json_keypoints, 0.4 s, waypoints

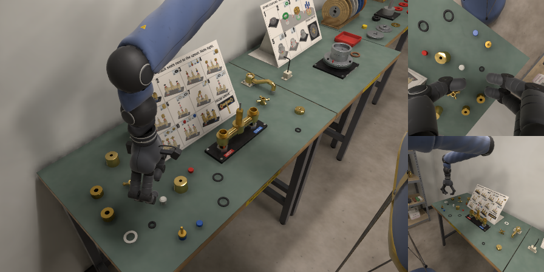R 685 100 152, -2 1 -100, -23 97 1, 36, tips 0 -30 159, 15 28 160, -15 28 160. Camera 312 507 844, 34 -64 -69, -88 -47 0
{"arm": {"points": [686.9, 99.0, 272.3, 691.5, 73.1, 152.0, 678.5, 127.5, 152.8], "thumb": [0.0, -30.1, 158.5], "index": [15.2, 28.3, 160.3], "middle": [-15.2, 28.2, 160.3]}}

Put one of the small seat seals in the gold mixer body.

{"arm": {"points": [693.7, 130.0, 268.1, 699.2, 104.6, 147.6, 686.2, 159.0, 148.5], "thumb": [0.0, -29.6, 158.6], "index": [15.2, 29.4, 160.1], "middle": [-15.2, 29.2, 160.0]}}
